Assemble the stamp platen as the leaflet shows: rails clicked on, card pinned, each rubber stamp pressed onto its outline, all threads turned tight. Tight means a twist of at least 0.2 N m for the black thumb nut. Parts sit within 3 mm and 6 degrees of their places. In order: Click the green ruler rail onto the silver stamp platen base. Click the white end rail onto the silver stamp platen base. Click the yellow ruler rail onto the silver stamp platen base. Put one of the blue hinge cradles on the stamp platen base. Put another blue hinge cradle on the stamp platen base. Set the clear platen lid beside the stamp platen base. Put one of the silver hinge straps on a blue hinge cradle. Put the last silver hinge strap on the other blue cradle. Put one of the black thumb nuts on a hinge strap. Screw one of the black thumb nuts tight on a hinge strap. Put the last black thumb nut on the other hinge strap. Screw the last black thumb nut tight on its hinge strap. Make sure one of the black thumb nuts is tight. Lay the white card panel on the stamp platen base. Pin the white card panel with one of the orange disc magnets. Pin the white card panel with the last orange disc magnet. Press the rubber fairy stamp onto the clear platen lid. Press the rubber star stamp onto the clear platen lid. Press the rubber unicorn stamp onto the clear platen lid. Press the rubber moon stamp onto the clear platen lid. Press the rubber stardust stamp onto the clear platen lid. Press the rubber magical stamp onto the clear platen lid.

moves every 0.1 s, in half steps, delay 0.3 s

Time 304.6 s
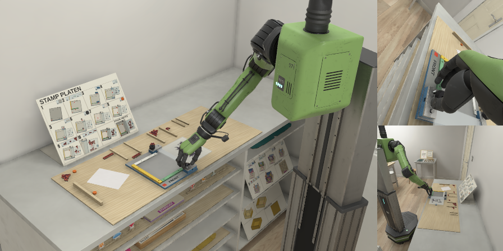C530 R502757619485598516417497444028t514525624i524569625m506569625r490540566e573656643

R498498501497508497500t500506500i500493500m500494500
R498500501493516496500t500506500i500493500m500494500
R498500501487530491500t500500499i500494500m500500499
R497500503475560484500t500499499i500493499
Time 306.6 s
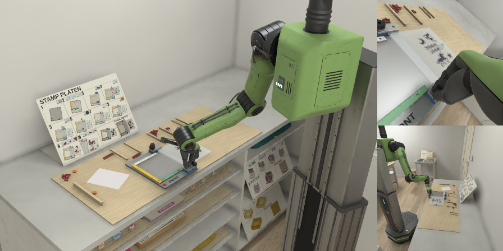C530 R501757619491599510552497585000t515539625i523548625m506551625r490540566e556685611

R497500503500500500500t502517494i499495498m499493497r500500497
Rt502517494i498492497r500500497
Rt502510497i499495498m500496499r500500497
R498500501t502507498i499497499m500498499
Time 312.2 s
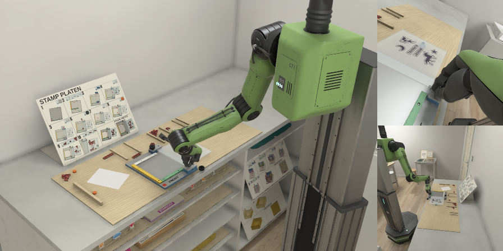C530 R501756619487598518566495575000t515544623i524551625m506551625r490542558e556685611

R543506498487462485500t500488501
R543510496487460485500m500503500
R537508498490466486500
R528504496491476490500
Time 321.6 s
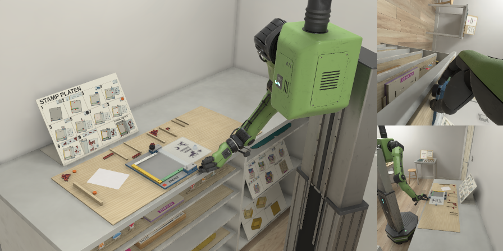C530 R517766627419554523473500404019t515522624i515571625m506543574r491540566e590672628

hold
Rt500503500i500497500
Rt500498500i500497500
Rt500502500i500498500
Rt500507498i500494498m500500497r500500498
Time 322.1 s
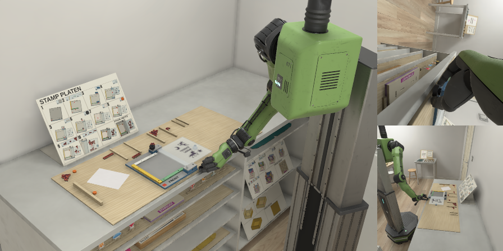C530 R518766627419554523473500404011t515528624i516567625m506543574r491540566e590673628

Rt501511497i501493498r500500497
Ri501492498m500500497
Ri501491498m500500497r500500497
Rt501509498i501490498m500500497r500500497
Rm500500497
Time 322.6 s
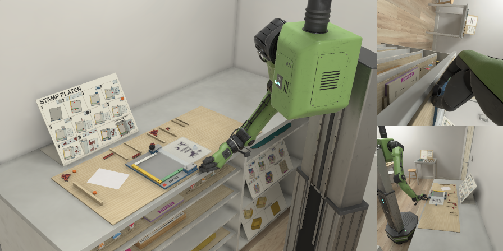C530 R518766627419554523473500404009t515530624i516566625m506543571r491540563e590673628

Ri501490497m500500497r500500497
hold
Rm500500497r499501497
hold
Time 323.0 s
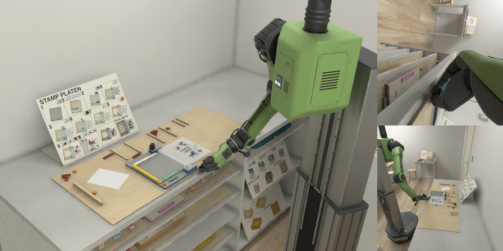C530 R518766627419554523473500404009t515530624i515565625m506543568r491540560e590673628

hold
Rt500510497m500501498r500501499
R499500498
hold
hold
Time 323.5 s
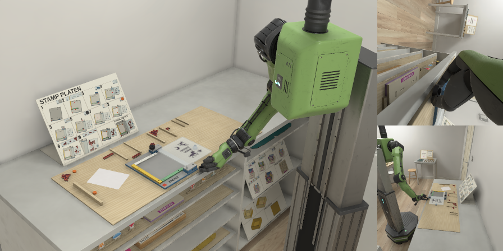C530 R518766627419554523473500404009t515530624i515565625m507544565r490541557e590673628

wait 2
R500498500
R500496500
R500494500499498498500
R500494500
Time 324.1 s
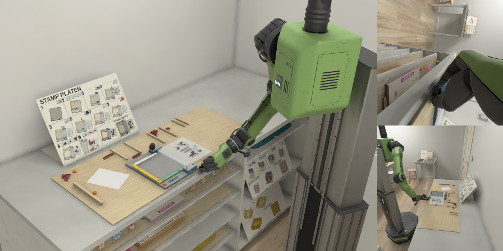C530 R518766627419554523473500404010t515530624i515565625m507544563r490542556e590672628

R501494502498500499500
R500488508497498497500
R502482514496498495500
R502480516496496493500
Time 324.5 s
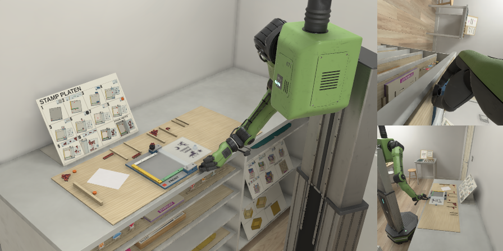C530 R518765627420555522474500403010t515530624i515565625m507544563r490542556e590671629

R502482514496496493500
R501488510
hold
hold
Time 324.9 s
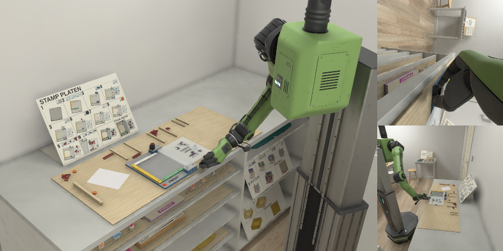C530 R518761630422560518476498403010t515530624i515565625m507544563r490542556e590666634

hold
R493488512492502494500
R482472526484504486500
R473458539478504475500
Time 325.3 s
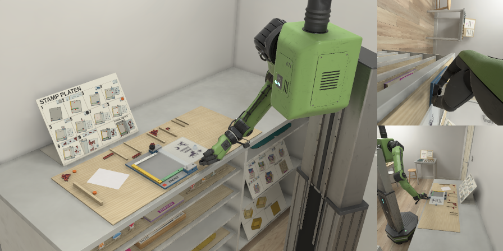C530 R518761631422560518476498403010t515530624i515565625m507544563r490542556e590666635

R470450548474506468500
R467446553473510464500
R463446554476514459500
R461446554480518458500
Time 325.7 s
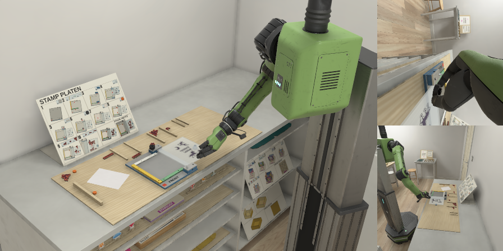C530 R514753638434575510472488405010t515530624i515565625m507544563r490542556e583656645

R463448554482520457500
R464452551484526459500
R464454549487530460500
R466458549489534461500
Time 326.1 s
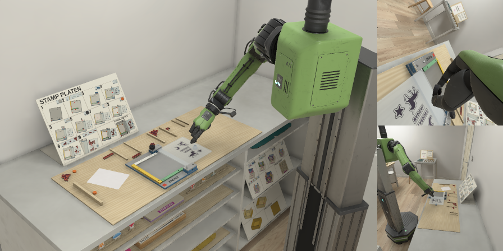C530 R507742650461592503456484412010t515530624i515565625m507544563r490542556e568641654

R467462546490536465500
R469464546491540469500
R471468545491544474500
R472472543490546478500
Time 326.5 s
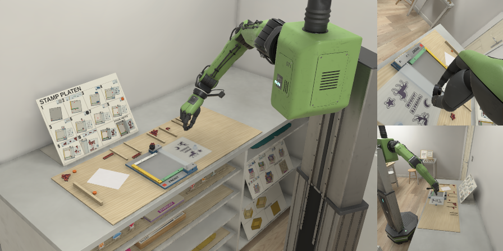C530 R500732662492600500429494429010t515530624i515565625m507544563r490542556e556630657

R474472542490546480500
R478474541489548484500
R478478539489548489500
R480480539487550491500
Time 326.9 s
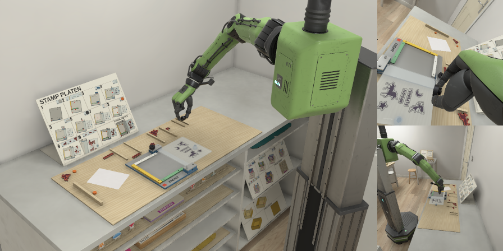C530 R495727670507600493411503454010t515530624i515565625m507544563r490542556e549625657

R482480538486550494500
R483480536484548496500
R485482535483548499500
R486484533484546500500
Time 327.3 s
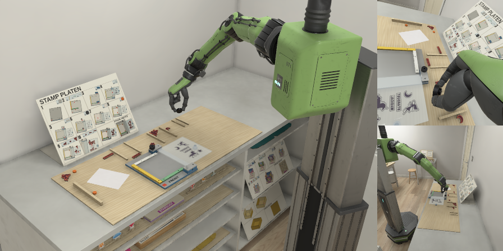C530 R491722678509598480401507488010t515530624i515565625m507544563r490542556e548625657

R488486530484542500500
R490488525486536502500
R493492519488526503500
R496496509494514502500
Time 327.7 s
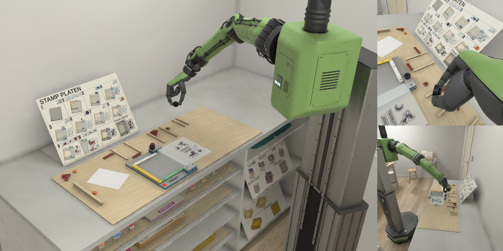C530 R487718685500594466403508522010t515530624i515565625m507544563r490542556e549627657

hold
hold
hold
B500500495
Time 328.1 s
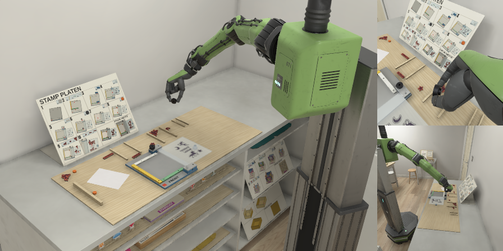C530 R486717687495592461406509533010t515530624i515565625m507544563r490542556e550628657

B500500480
R502500501 B500500463
B500500455
B500500460
R502498499 B500500475
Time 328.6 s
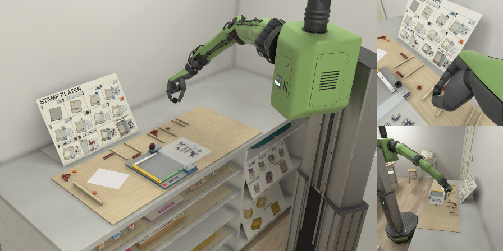C530 R491717691493592461407509537010t515530624i515565625m507544563r490542556e556628659

R497498497
R492498494
hold
hold
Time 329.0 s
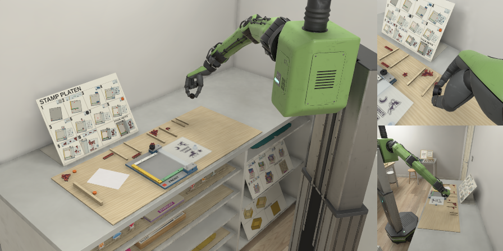C530 R508717702489592462411508546010t515530624i515565625m507544563r490542556e566628662

hold
R502500499
R499506498e500506500
R499516498e500518500
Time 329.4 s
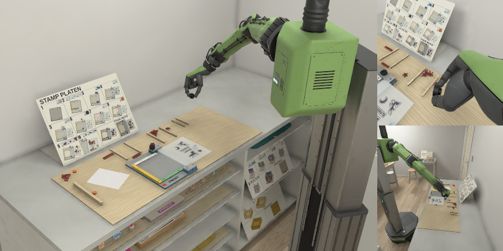C530 R507717701490592462411509545010t515530624i515565625m507544563r490542556e566628662

R500530500e500530500
R501542502e500540500
R499552502e502548499
R498552501e504548499
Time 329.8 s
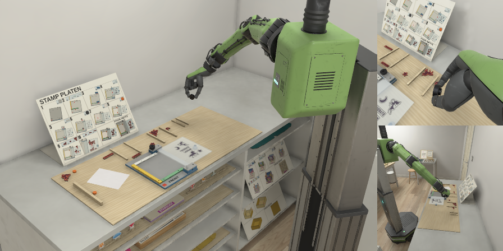C530 R507720700490592462411509545010t515530624i515565625m507544563r490542556e566631662

R498550501e502546499
R498548501e502546499
R498546501e500544500
R499546502e500544500
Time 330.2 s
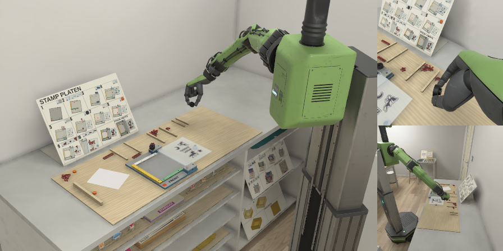C530 R507730701489592463412508546010t515530624i515565625m507544563r490542556e566642662

R499546502e500544500
R499546502e500544500
R498544501e500544500
R500546500e500544500
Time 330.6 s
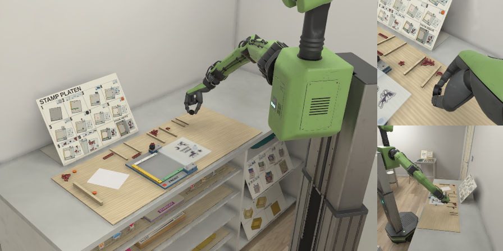C530 R507740701489592463412508546010t515530624i515565625m507544563r490542556e566652662

R501546502e502544499
R499544502e500544500
R499536502e496540501
R498524501e496530501
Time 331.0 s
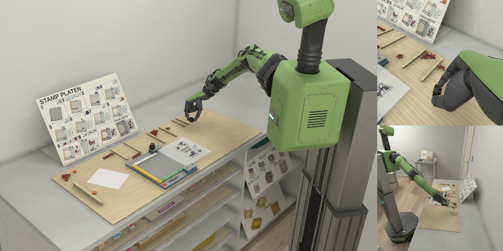C530 R507750700489592463411508546010t515530624i515565625m507544563r490542556e566662662

R500512500e498514501
hold
hold
hold
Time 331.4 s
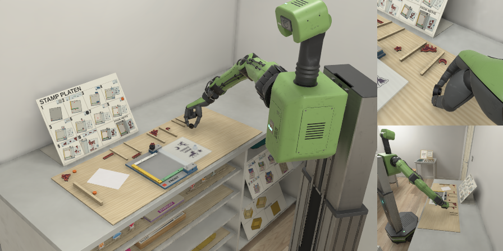C530 R507757701490592462411509545010t515530624i515565625m507544563r490542556e566668662

hold
R500504500497504505500
R500508500494508508500
R504514501493514512500
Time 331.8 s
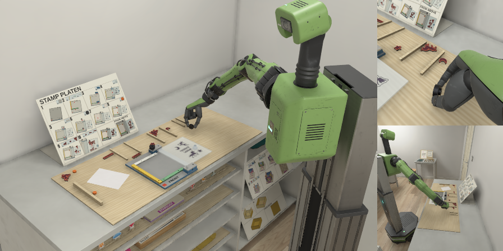C530 R507757701490592462411509545010t515530624i515565625m507544563r490542556e566668662

R505518503492516515500
R507520502492518515500
R507522502493516512500
R505518503494514510500
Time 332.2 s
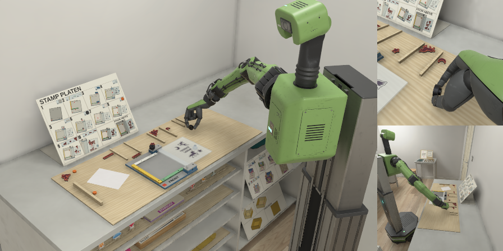C530 R507759701480589460415504552010t515530624i515565625m507544563r490542556e569674660

R502516501494510508500
R500510500497506505500
R500508500500504500500
R500504500500504500500
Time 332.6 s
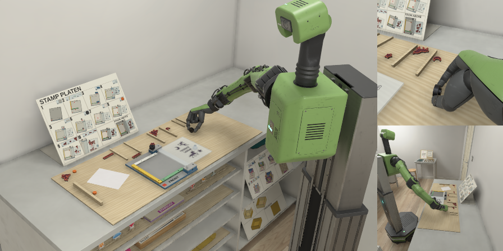C530 R508763702467584457421500561010t515530624i515565625m507544563r490542556e572681658

hold
R502502499
hold
hold
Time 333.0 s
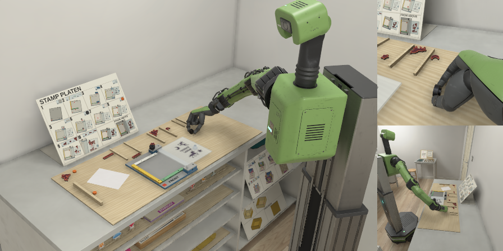C530 R507765702466584458422500563010t515530624i515565625m507544563r490542556e572683658

hold
hold
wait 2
R499502498
hold
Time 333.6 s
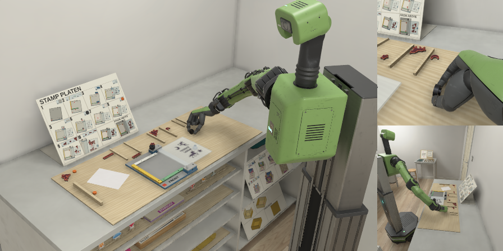C530 R508765702466584458423500563010t515530624i515565625m507544563r490542556e572683658

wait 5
Rt500505499i501495499
Rt500499500i500499500
Rt500498500i500501500
Rt500497500i500503500
Rt500497500i500504500
Rt500497500
Rt500496500m500499504r500499503
